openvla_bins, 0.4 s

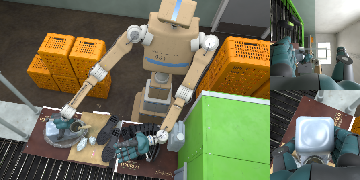R -549 274 1390, -51 52 69, -22 -85 48, 113, tips 0 -72 181, 43 67 184, 14 67 184, -14 67 184, -43 67 184. L -92 347 1114, -96 24 -16, 1 -52 -86, 156, tips 0 96 180, 43 -93 184, 14 -93 184, -14 -93 184, -43 -93 184. Camera 1480, 2 -50 -86

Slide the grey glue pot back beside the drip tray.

128 132 134 128 128 128 160 128 128 128 128 128 128 128 128 128 128 128 128 128 128 128 128 128 128 128 128 128 255 128 128 128 128 128 128 128 128 128 128 128 128 128 128 128
